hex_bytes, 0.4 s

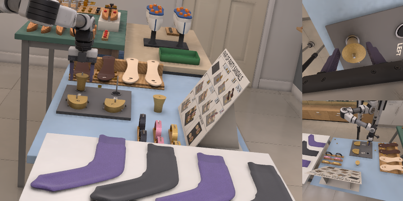R -208 620 1891, 1 100 -1, 100 -1 3, 66. Base. Camera 687, 4 34 94, 99 -12 0

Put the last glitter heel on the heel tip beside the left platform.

7FF8007B7800800800669800800800
